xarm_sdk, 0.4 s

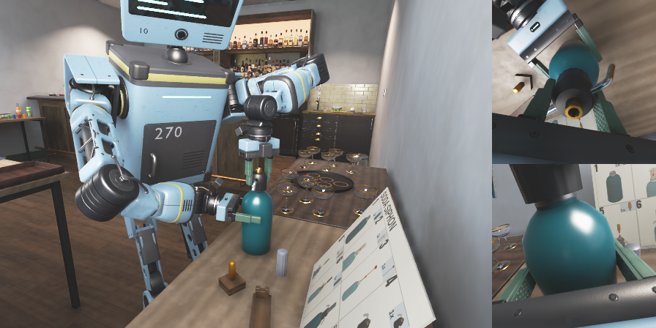R 385 98 125, 78 62 -7, 62 -78 0, 93. L 379 94 230, 1 0 -100, 22 98 0, 51. Base. Camera 917 -439 480, -72 64 -26, 66 75 2
right.set_servo_cartesian([384.5, 98.0, 125.1, -177.0, -85.8, 35.3])
right.set_gripper_position(722)
left.set_servo_cartesian([379.5, 93.9, 229.5, 179.9, 0.4, 167.2])
left.set_gripper_position(395)
base.move(0.0, 0.0, 0.0)

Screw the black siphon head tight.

right.set_servo_cartesian([382.8, 97.9, 125.2, -177.1, -86.0, 38.1])
right.set_gripper_position(649)
left.set_servo_cartesian([377.8, 92.7, 228.5, 180.2, -0.5, 164.2])
left.set_gripper_position(519)
base.move(0.0, -0.1, 0.0)
